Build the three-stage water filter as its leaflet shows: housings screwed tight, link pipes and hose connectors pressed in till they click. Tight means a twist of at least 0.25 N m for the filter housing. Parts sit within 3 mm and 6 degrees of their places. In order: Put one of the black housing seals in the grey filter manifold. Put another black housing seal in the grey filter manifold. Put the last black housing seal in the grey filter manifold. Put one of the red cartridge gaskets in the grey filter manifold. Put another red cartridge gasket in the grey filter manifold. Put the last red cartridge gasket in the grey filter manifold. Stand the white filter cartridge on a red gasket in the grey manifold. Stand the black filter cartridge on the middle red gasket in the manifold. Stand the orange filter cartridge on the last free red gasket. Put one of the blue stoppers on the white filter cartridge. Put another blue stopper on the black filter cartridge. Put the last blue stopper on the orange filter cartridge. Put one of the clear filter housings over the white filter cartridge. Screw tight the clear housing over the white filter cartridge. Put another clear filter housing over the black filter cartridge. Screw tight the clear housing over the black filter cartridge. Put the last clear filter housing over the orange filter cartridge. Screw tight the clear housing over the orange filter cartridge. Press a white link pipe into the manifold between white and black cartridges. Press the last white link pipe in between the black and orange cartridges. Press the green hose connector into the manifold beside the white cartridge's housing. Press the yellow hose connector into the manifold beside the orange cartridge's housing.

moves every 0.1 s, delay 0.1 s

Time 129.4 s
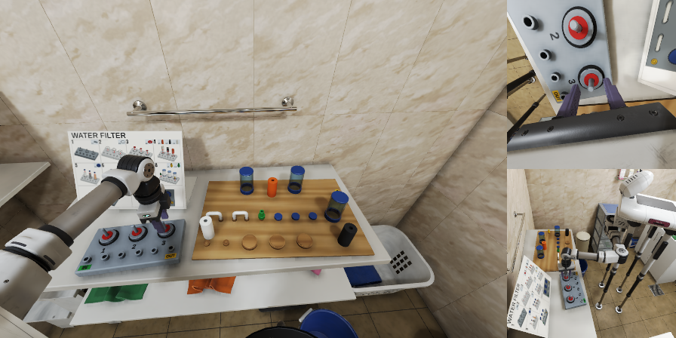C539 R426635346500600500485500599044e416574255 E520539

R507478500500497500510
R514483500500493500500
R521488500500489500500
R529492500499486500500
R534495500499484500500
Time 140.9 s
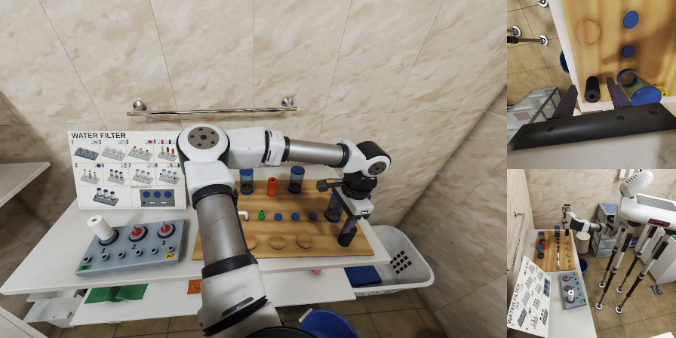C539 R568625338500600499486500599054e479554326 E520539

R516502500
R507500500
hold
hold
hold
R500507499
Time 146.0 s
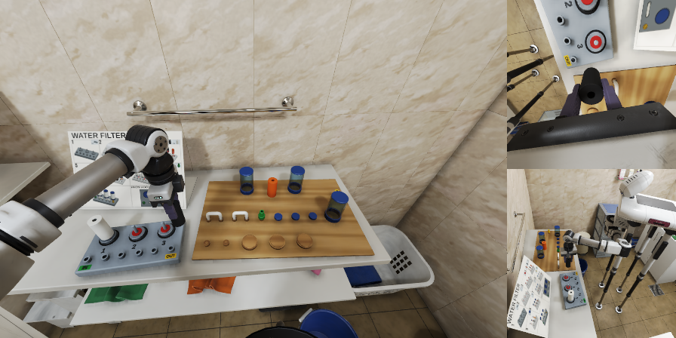C539 R439614342500600500486500599036e418561254 E520539

R441503502
R446504502
R453506502
R463508502
R472508502500500500500
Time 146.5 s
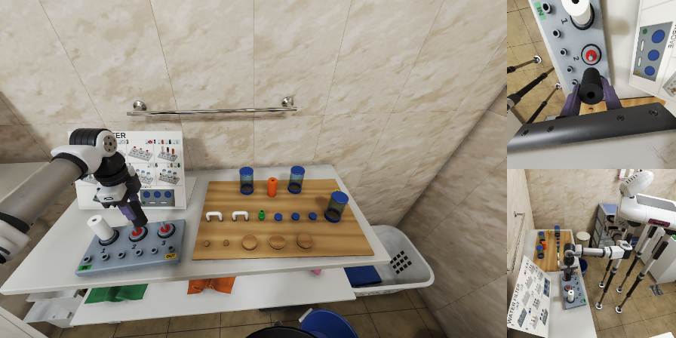C539 R411617342500600500486500599036e417565251 E520539

R482505501
R491503501
R497502501
hold
hold
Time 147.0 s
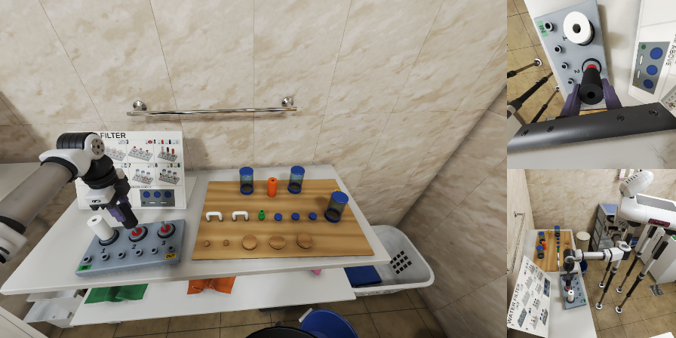C539 R404619343500600500486500599036e417567253 E520539

hold
R501501500
R501503500
R501508499
R500512499
R500516500
R500517501
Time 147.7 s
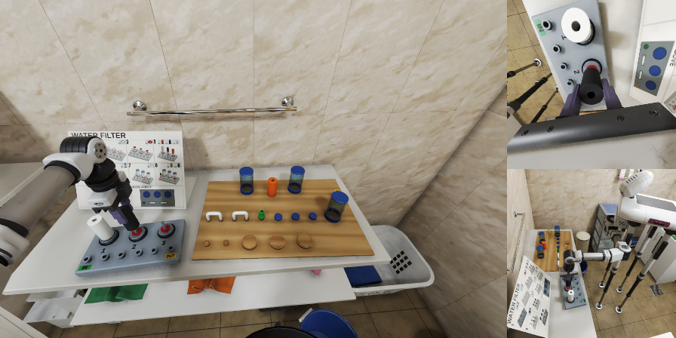C539 R404622342500600500486500599036e417568252 E520539

R500515500
R500511500
R500507500
hold
R500501500
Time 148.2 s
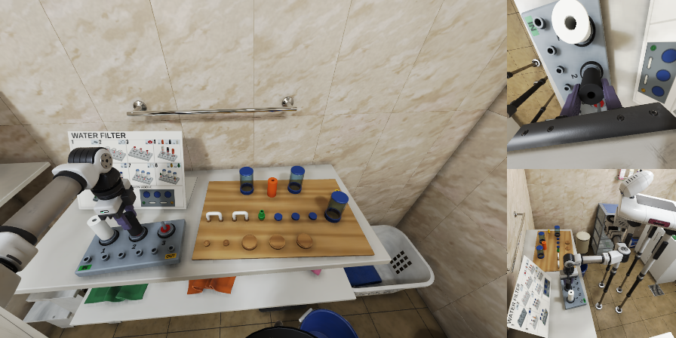C539 R404629343500600500486500599036e416571252 E520539

hold
hold
R500501500500500501518
hold
hold
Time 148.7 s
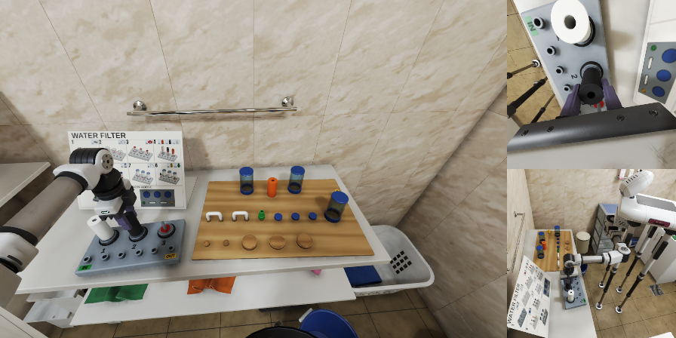C539 R404629343499600500486500599037e416571252 E520539

R500500500
hold
hold
R500496500
R500488500
R500480500
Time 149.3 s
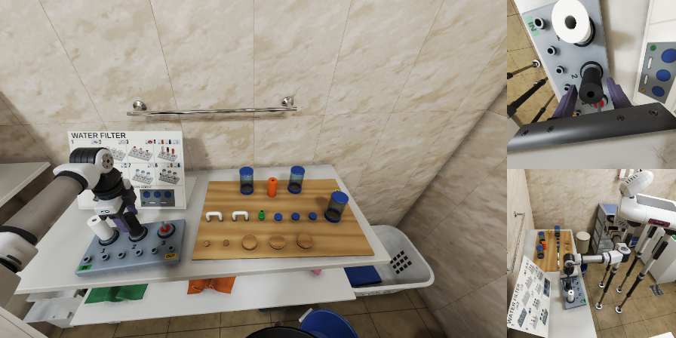C539 R404628343499600500486500599054e416571252 E520539

R501476500
R505476502
R513478506
R523481510
R532485513
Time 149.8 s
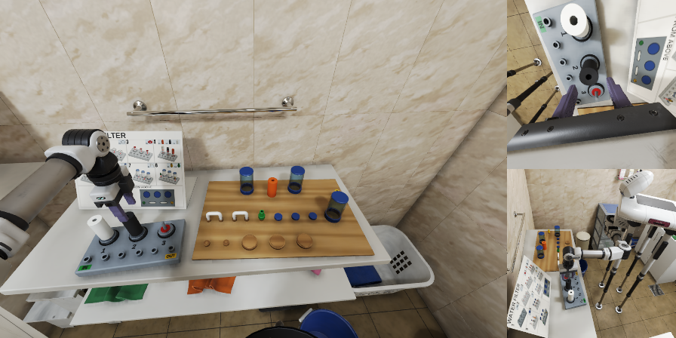C539 R408616344499600500486500599054e417565253 E520539

R539489516
R546491519
R552493522
R556496524
R559498525
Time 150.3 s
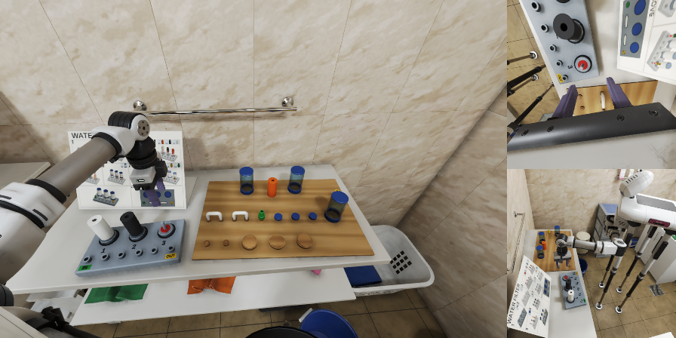C539 R431611354499600500486500599054e420561262 E520539

R562499525
R563501526
R564503526
R564504527
R564505527
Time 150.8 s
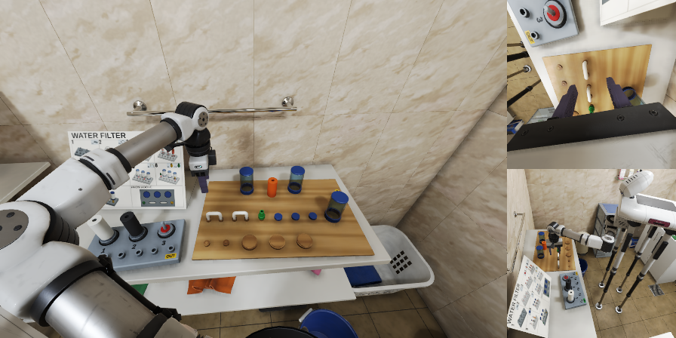C539 R465611367499600500486500599054e427558282 E520539

R563506526
R561508525
R558510524
R554512523
R549515521
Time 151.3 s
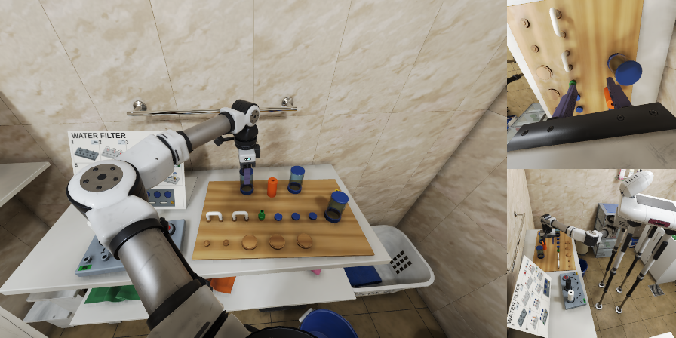C539 R497615381499600500486500599054e442559305 E520539

R544517519
R537518516
R530517512
R521514508
R512509505
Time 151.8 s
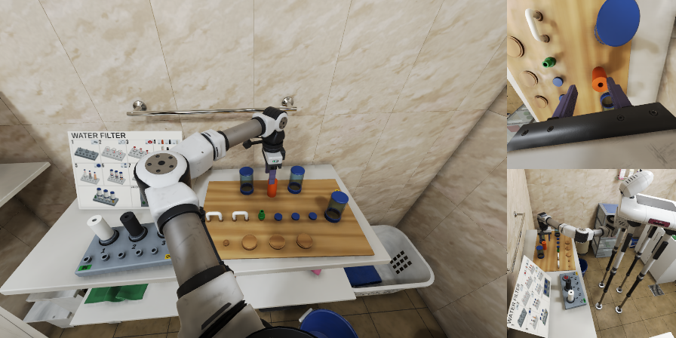C539 R517624389499600500486500599054e457564319 E520539

R505504503
R501502501500500499500
hold
hold
hold
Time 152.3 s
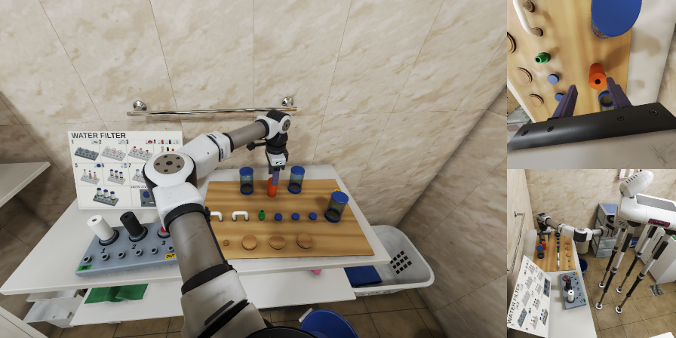C539 R519626390500600500486500599054e460566321 E520539

R501503503
R501506506
R502509508
R502509508
R501511505
R500513502
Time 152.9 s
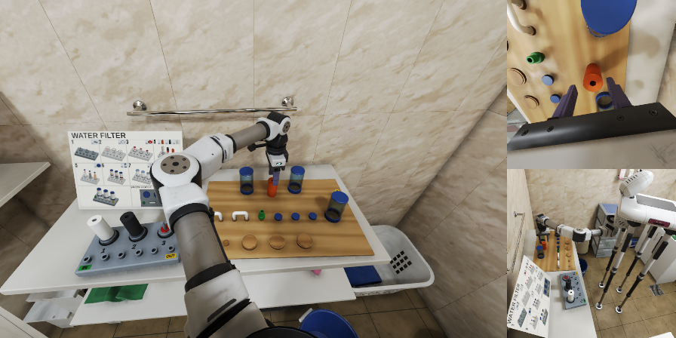C539 R520629393500600500486500599054e462568323 E520539

R500515500
R500515500
R500513500
R500510500
R500506500
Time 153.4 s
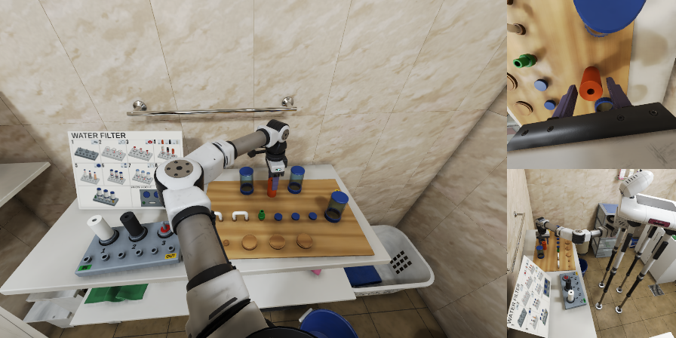C539 R520637393500600500486500599054e462571323 E520539

R500503500
hold
R500500500500500500476
hold
hold
hold
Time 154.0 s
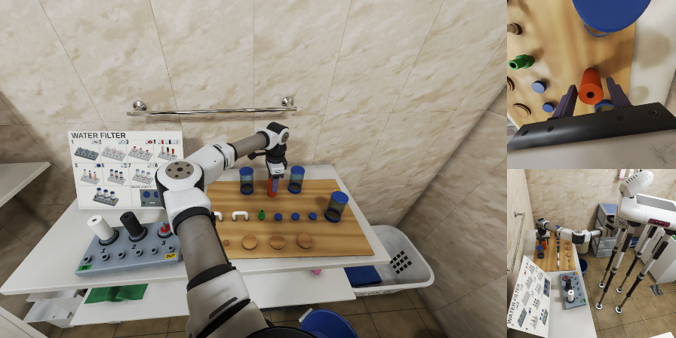C539 R520638393500600500486500599054e462572323 E520539

hold
hold
hold
hold
hold
R500500500500500500490
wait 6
R500489499
R498476499
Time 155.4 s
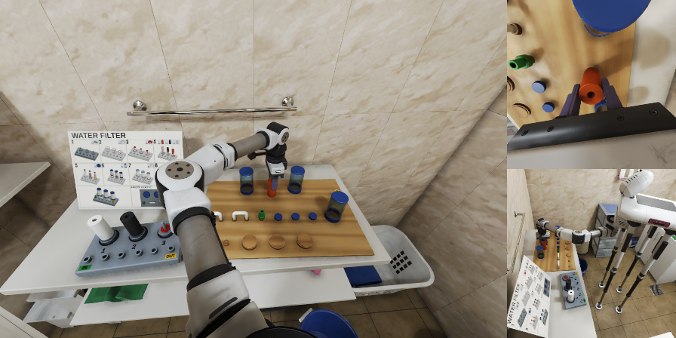C539 R520638393500600500486500599037e462572323 E520539

R493464497
R488459494
R482456491
R477456488
R470459485
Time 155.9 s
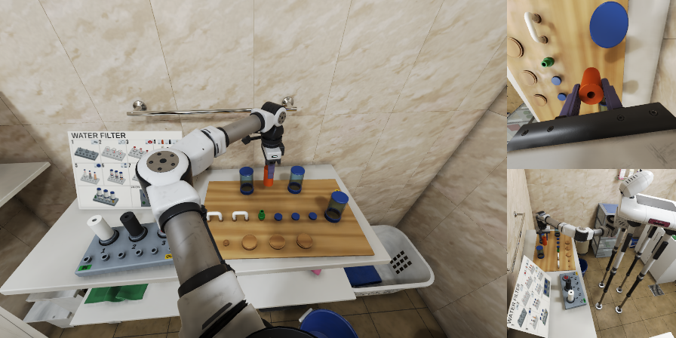C539 R514618390500600500486500599037e458563319 E520539

R465463482
R459472479
R455481477
R452490476
R450496475
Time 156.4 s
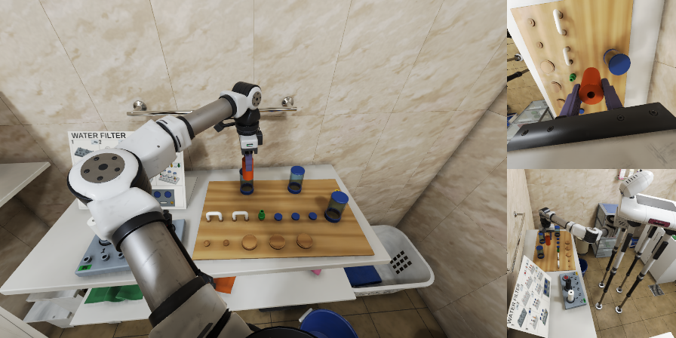C539 R493603380500600500486500599037e445554306 E520539

R450502474
R450505474
R450508474
R450511475
R451513475
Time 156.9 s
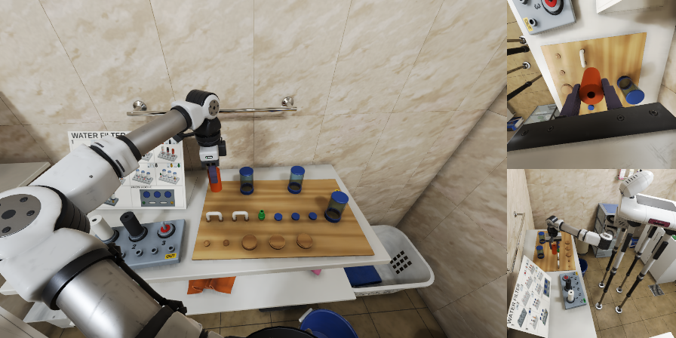C539 R467605366500600500486500599037e430556286 E520539

R452514475
R452515475
R454516476
R456516478
R460515480
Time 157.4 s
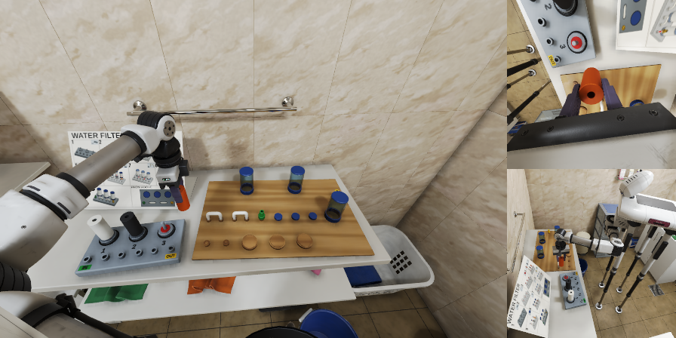C539 R441613353500600500486500599037e421561267 E520539

R466513482
R472510486
R482507491
R491504495
R497502498
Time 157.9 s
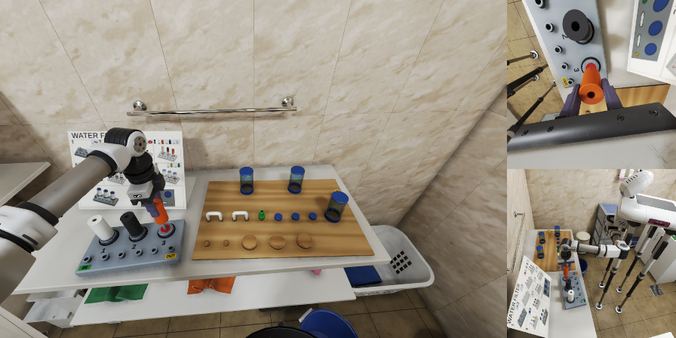C539 R427618346500600500486500599037e418565256 E520539

hold
hold
hold
R500505501
R500512501
R501518500
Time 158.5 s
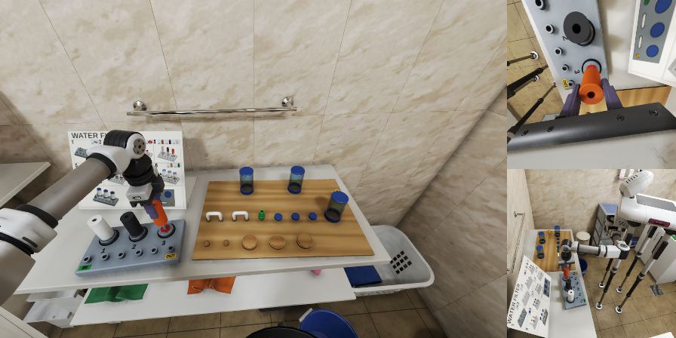C539 R426620346499600500486500599037e417566255 E520539

R501520500
R500517500
R500512500
R500507500
R500503500
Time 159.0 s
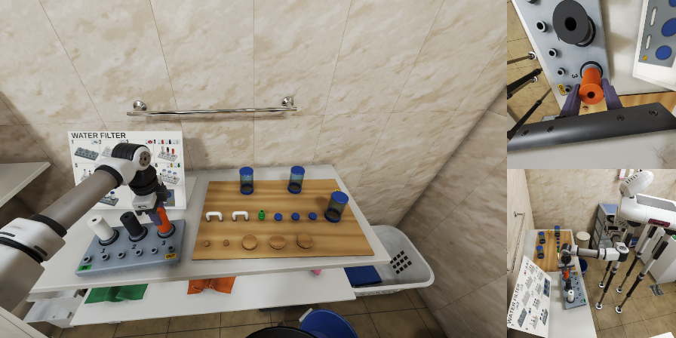C539 R426629346499600500486500599037e417570255 E520539

R500501500
hold
hold
R500501500500500500517
hold
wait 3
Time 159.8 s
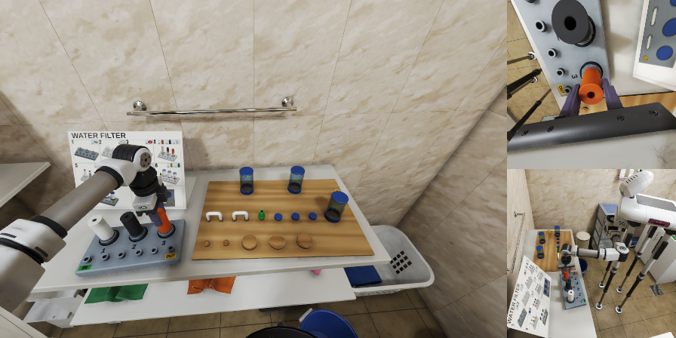C539 R426629346499600500486500599044e417570255 E520539

hold
R500495500
R500486500
R500478500
R501475500
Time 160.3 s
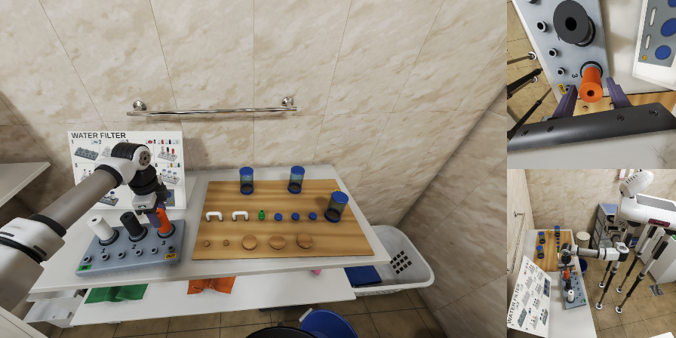C539 R426627346499600500486500599054e417569255 E520539

R507477501
R516483503
R527490505500500500490
R536495506
R543499507
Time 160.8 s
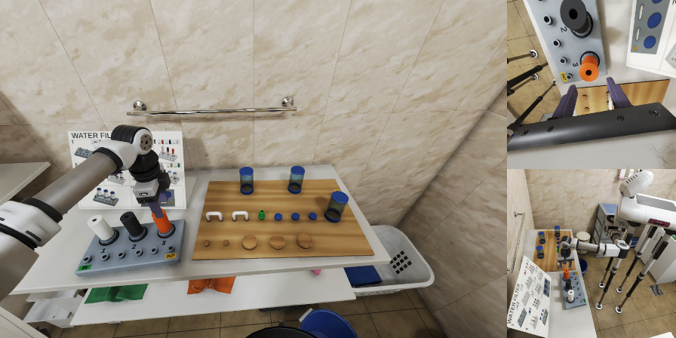C539 R433617347499600500486500599054e418564257 E520539

R548503508
R552506509
R554508509
R554510509
R554511509
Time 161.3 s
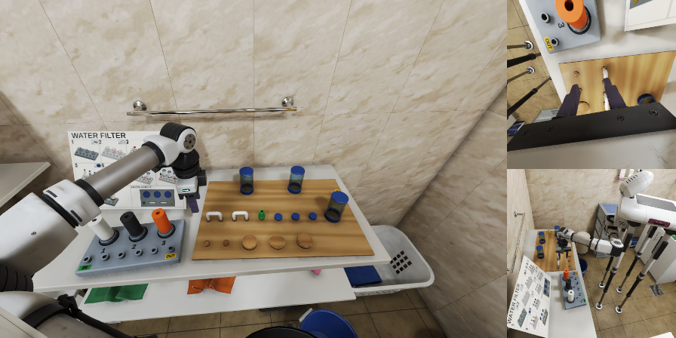C539 R459618351499600500485500599044e421562269 E520539

R555512510
R554513510
R554515509
R553516509
R553516509
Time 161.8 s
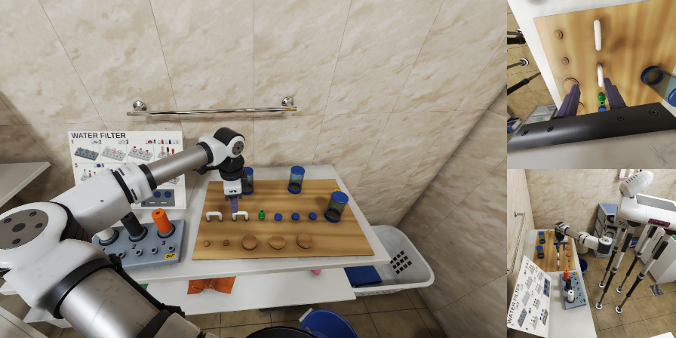C539 R487625356500600500485500599044e428563287 E520539

R551517509
R548519508
R544520507e524513531
R538520506
R531519505
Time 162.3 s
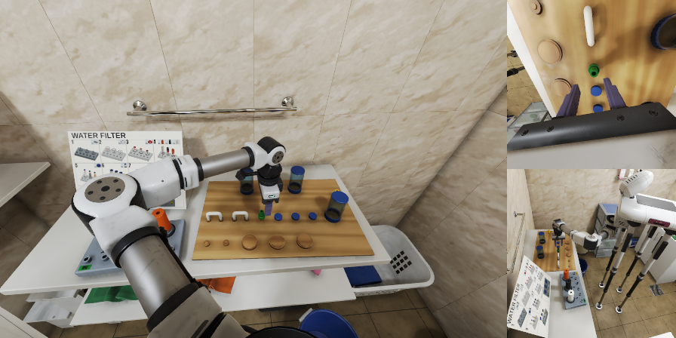C539 R514635360500600499485501599044e441567306 E520539

R522516504
R512510503
R505505501
hold
hold
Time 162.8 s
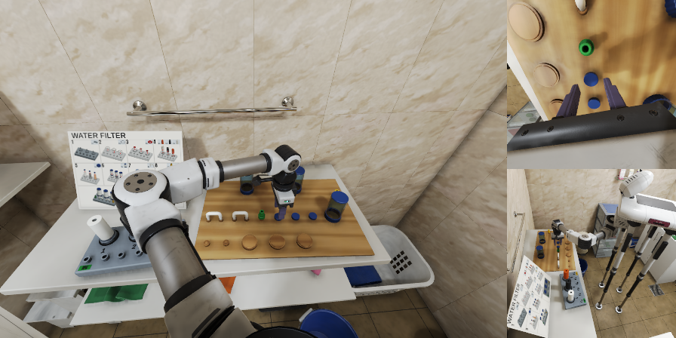C539 R524642362500600500485500599044e448571313 E520539

hold
R499506500
R499512500
R500515499
R501513500
R500509500
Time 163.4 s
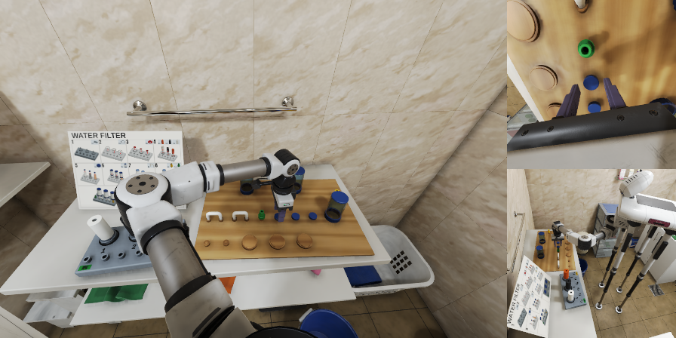C539 R524646362500600500485500599044e448573313 E520539

R499505500
hold
hold
R501500500500500500478
hold
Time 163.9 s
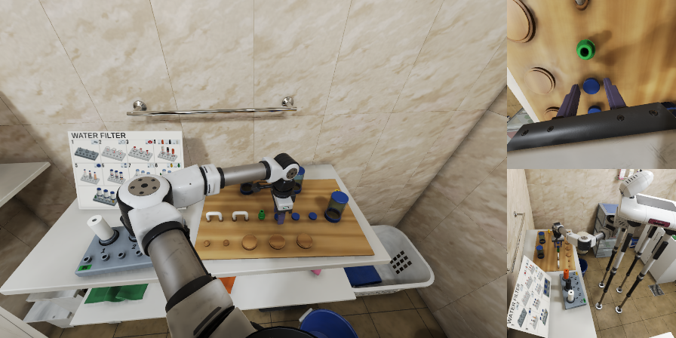C539 R524648362500600500486500599044e448574314 E520539

R500500500
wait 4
R500500500500500500492
hold
hold
R500489500
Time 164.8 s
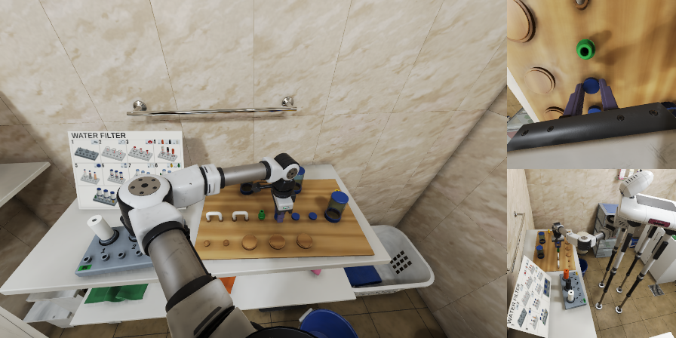C539 R524648362500600500486500599028e448574314 E520539

R498478500
R492470499
R484467497
R474466496
R466468495500500500500
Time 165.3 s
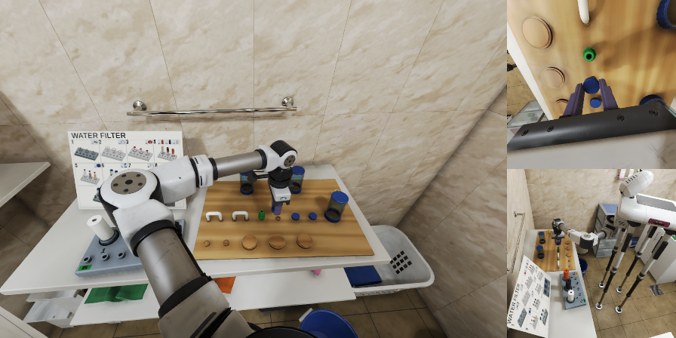C539 R519635361500600500486500599028e445568311 E520539

R456472493
R449476491
R442479490
R438482490
R435485490
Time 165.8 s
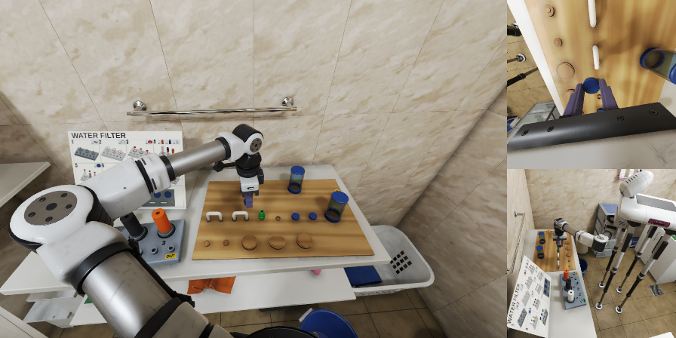C539 R493622357500600500486500599028e432562293 E520539

R433487489
R433489489
R432491489
R432492489
R432494489
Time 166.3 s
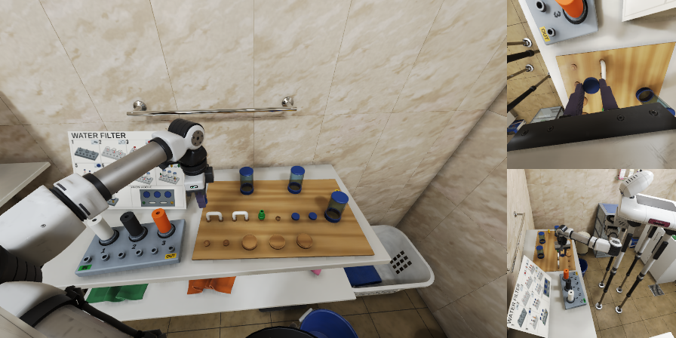C539 R457615351500600500486500599028e421561270 E520539

R432495489
R432496489
R432498489
R432499489
R434500490500500500500
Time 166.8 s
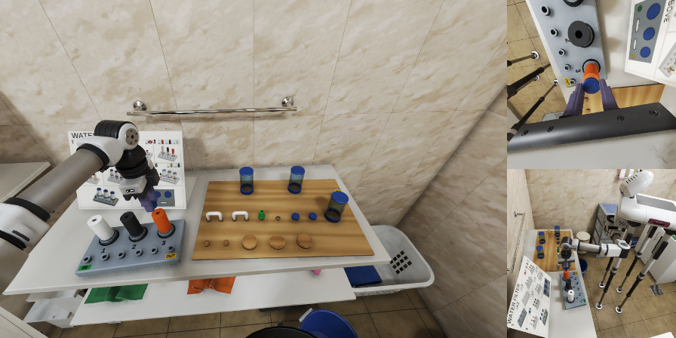C539 R421613346500600500486500599028e418563256 E520539

R437501490
R442502491
R448503492
R457504494
R466504496
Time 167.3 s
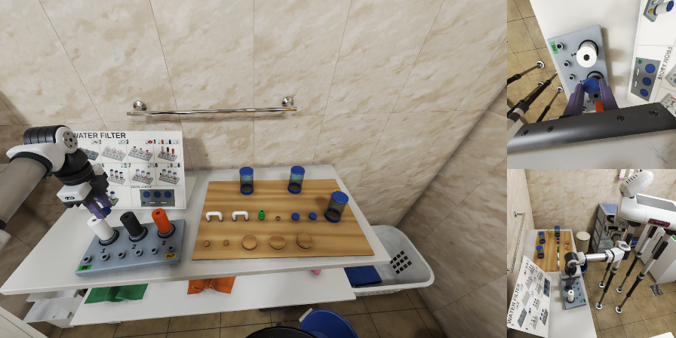C539 R390614340501600500486500599028e417566254 E520539

R479503498
R489502499
hold
hold
hold
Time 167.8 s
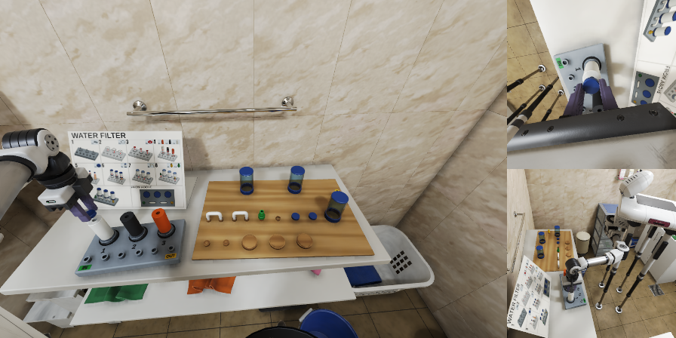C539 R382615339500600500486500599028e417567256 E520539

R500505501
R499510502501500500500
R499513501
R500512500
R500508500
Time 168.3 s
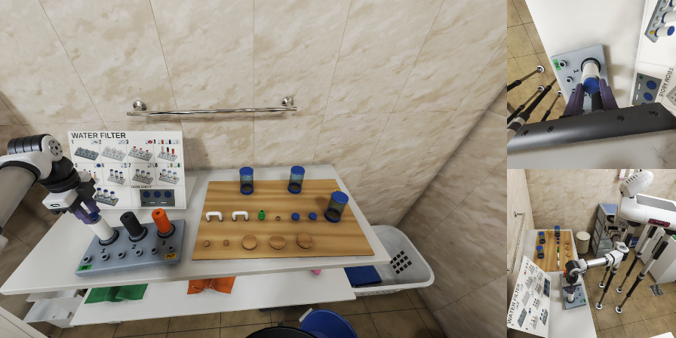C539 R382619340500600501486499599028e417569256 E520539

R500504500
hold
hold
hold
R500501501500500500515
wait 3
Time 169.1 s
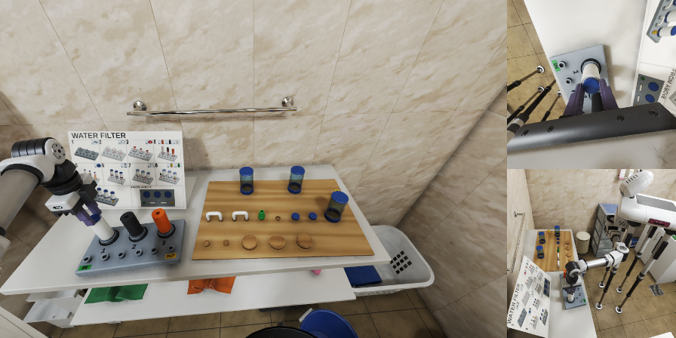C539 R382621340499600501486499599034e417570256 E520539

R500500500
hold
R500495500
R501488500
R506483501
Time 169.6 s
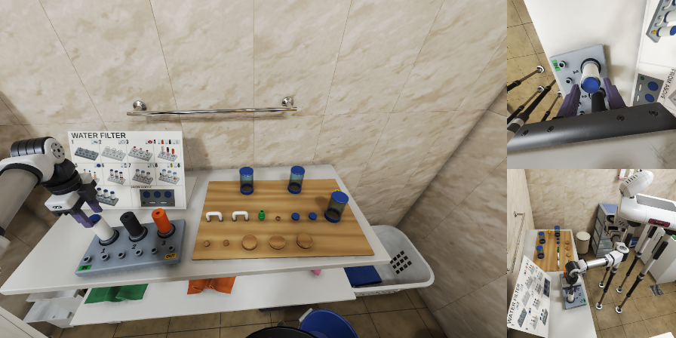C539 R382620340499600501486499599043e417570255 E520539

R516483502500501500500
R527488503500502500500
R537492505500503500500
R546496507500504500500
R554499508499505500500
